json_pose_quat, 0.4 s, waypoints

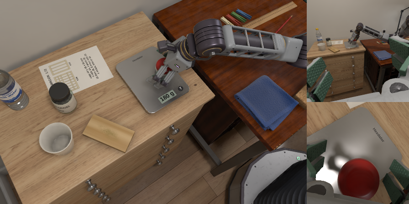R 399 -755 852, 32 -40 -86, -78 -63 0, 112. L 538 51 1135, -26 -96 -13, -94 21 28, 112. Camera 708 -426 1536, -30 -31 -90, -82 57 7
{"right": {"position": [0.399, -0.755, 0.852], "rotation": [0.114, 0.869, -0.417, 0.241], "gripper": 0.112}, "left": {"position": [0.538, 0.051, 1.135], "rotation": [0.575, 0.537, -0.525, 0.324], "gripper": 0.112}}

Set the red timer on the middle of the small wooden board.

{"right": {"position": [0.381, -0.742, 0.852], "rotation": [0.114, 0.869, -0.417, 0.240]}, "left": {"position": [0.537, 0.051, 1.135], "rotation": [0.575, 0.537, -0.525, 0.325]}}
